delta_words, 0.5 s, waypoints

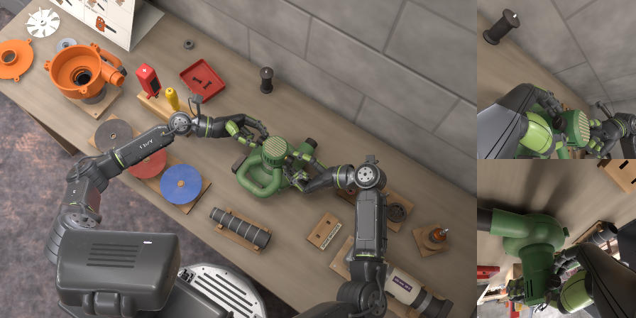R 85 1218 454, -79 1 62, -35 82 -45, 31, tips 15 24 124, 24 70 125, 6 70 125, -10 41 61, -22 40 54. L -3 1217 520, 78 0 -62, -57 -40 -72, 31, tips 15 -24 124, 24 -70 125, 6 -70 125, -10 -41 60, -22 -40 55. Base. Camera 1363, -5 93 36, 100 5 0

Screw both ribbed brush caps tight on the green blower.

R right 0 tipaway 41 tipright 32 open 1t500499500i500500500m500501500r500500504l500499505 L down 1 away 1 tipnear 43 tipleft 34 open 1t500501500i500499500m500500500r500500503l501501504 B500500500
